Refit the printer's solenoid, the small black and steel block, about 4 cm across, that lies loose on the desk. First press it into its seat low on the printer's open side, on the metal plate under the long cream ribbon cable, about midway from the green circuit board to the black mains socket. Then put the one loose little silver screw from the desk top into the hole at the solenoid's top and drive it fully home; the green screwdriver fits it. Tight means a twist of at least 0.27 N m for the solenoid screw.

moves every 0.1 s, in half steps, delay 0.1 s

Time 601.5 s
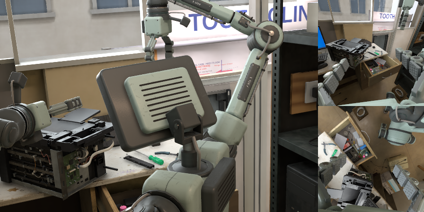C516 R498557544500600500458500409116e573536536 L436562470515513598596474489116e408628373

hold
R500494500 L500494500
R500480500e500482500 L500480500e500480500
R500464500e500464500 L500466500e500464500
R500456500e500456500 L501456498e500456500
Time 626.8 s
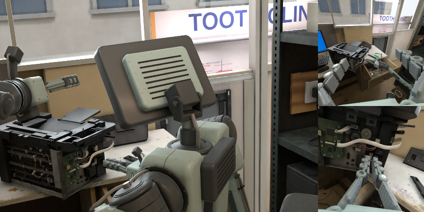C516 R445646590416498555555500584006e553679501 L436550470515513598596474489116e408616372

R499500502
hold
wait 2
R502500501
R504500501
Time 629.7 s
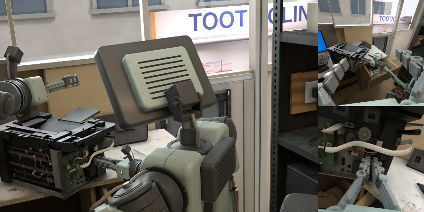C516 R437646595416499555555500584006e543681506 L436550470515513598596474489116e408616372

hold
R506500495
R510500493
R505500496
R497500500
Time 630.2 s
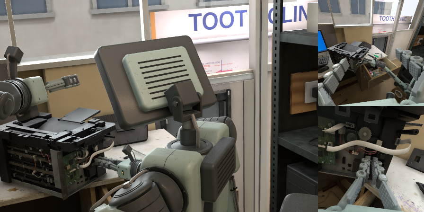C516 R438646594416499555555500584006e544681505 L436549470515513598596474489116e408616372

R493502503
R492500504
R494500505
R495500504
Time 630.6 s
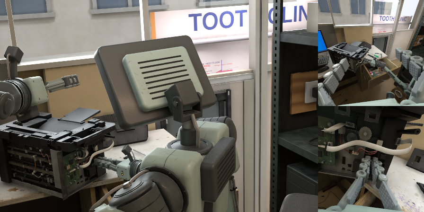C516 R437647595416499555555500584006e543681506 L436550470515513598596474489116e408616372

R495500504
R495500504
R495500504
hold
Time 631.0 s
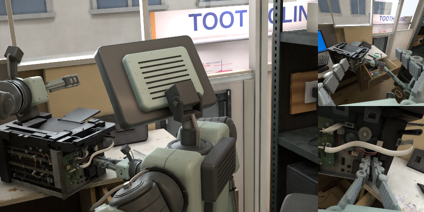C516 R436646595416499555555500584006e542681507 L436549470515513598596474489116e408616372

hold
R497500500502500501500
R501500498
hold
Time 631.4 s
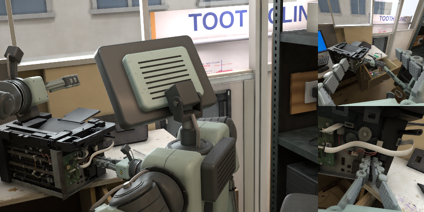C516 R436646595416499555555500584006e543681507 L436549470515513598596474489116e408616372

hold
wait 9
R503500500
hold
R502500501
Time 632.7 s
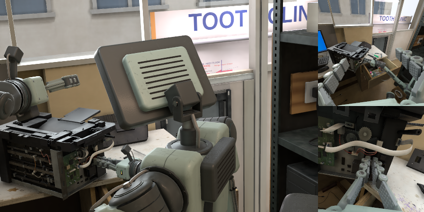C516 R437646595416499555555500584006e543681507 L436550470515513598596474489116e408616372

hold
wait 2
R506500495
R511500491
R504500495
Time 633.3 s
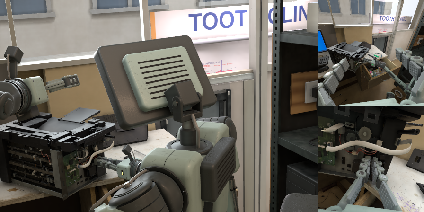C516 R437646595416499555555500584006e544681506 L436550470515513598596474489116e408616372

R493500503
R490500507
R491500506
R492500504
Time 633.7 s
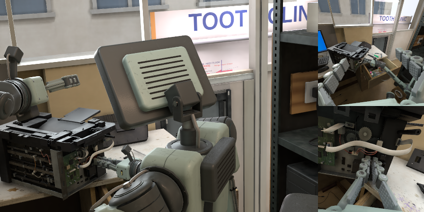C516 R437646595416499555555500584006e543681506 L436550470515513598596474489116e408616372

R494500505
hold
hold
R496500502
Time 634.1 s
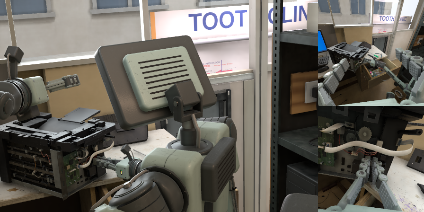C516 R436646595416499554554500584006e543681507 L436549470515513598596474489116e408616372

R499500502
hold
R499500504
hold
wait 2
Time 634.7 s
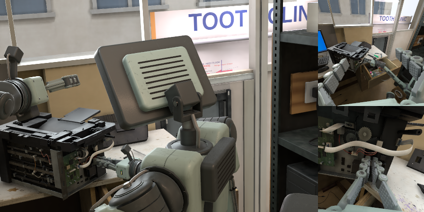C516 R436646595416499554554500584006e543681507 L436550470515513598596474489116e408616372

R500500503
R502500501
hold
hold
hold
hold
R497500500500500500510
R497500500500500500507
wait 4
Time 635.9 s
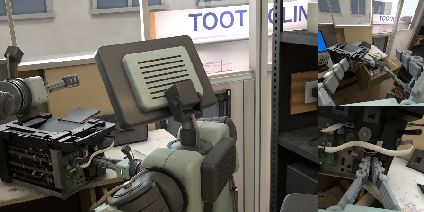C516 R436646595416499554554500584007e543681507 L436549470515513598596474489116e408616372

R501500498
R515500489
R535500476
R557500462e567486465
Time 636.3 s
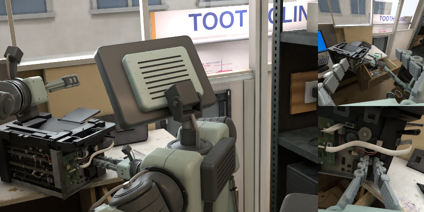C516 R437646595416499554554500584013e544681506 L436550470515513598596474489116e408616372

R572500455e588478457
R582500465500502500500e594470459
R585502488498506499504e590464471
R575506529498510499500e560474496
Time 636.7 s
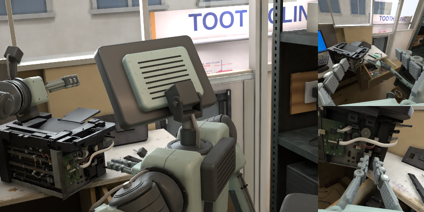C516 R453646586417499555555500583013e562676497 L436550470515513598596474489116e408616372

R563508567497514498508e525490520
R554508586498516496500e505500531
R553508587498516496503e495504534
R553508587495516496500e491504533
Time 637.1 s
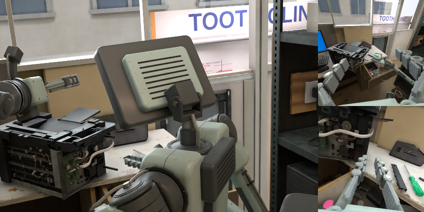C516 R467648596421502562562500579021e570673500 L436550470515513598596474489116e408616372

R552510589495516496503
R552510589496516495500
R553510587496518495504
R551510586498518496500
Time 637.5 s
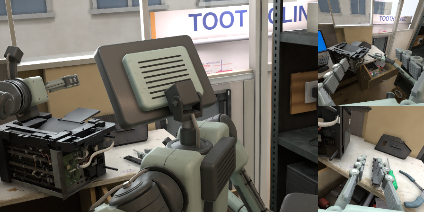C516 R480650618430507571571500570027e570673509 L436550470515513598596474489116e408616372

R542514582497514498500
R518528564497510498500e488502538
R493536544e484504526
R489526522
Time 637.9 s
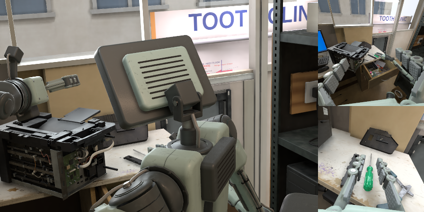C516 R488654635437510577577500563031e567673518 L436549470515513598596474489116e408616372

hold
hold
hold
hold
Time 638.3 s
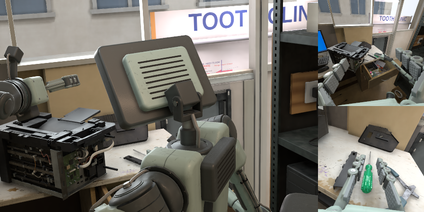C516 R486657638438510578578500562031e566673519 L436549470515513598596474489116e408616372

hold
R498500499
hold
hold
hold
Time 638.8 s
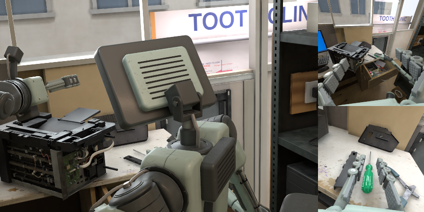C516 R486657638438510578578500562031e566674519 L436549470515513598596474489116e408616372

R495514504500502500500
R493526507
R495526506
R498522503
R499520502500502500500
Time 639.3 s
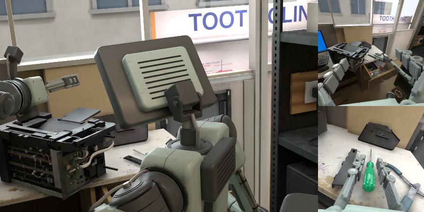C516 R485661639439510578579500562031e564674519 L436550470515513598596474489116e408616372

R500518500
R500512500
R500504500
hold
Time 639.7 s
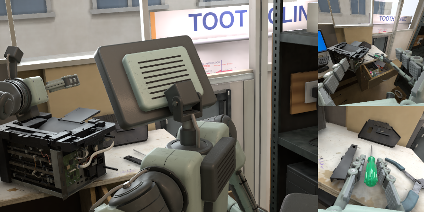C516 R485665639439510579579500561031e564674518 L436550470515513598596474489116e408616372

R500500500500500500469
hold
hold
hold
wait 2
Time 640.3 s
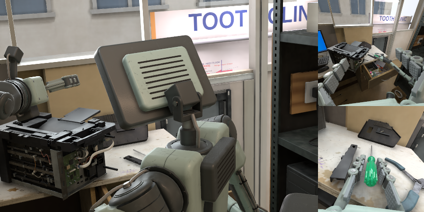C516 R485665639439510579579500561028e564674518 L436550470515513598596474489116e408616372

hold
hold
R501498498
R501484498
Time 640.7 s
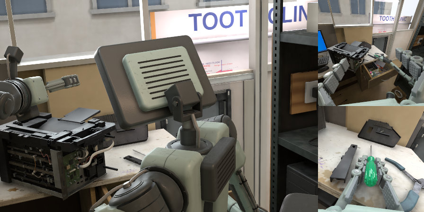C516 R485665639439510579579500561021e564674518 L436550470515513598596474489116e408616372

R502472497
R502466497
R502468497
R501480498
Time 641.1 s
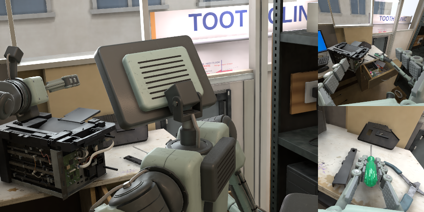C516 R485660638439510579579500561021e563675518 L436550470515513598596474489116e408616372

hold
hold
hold
Re498502499
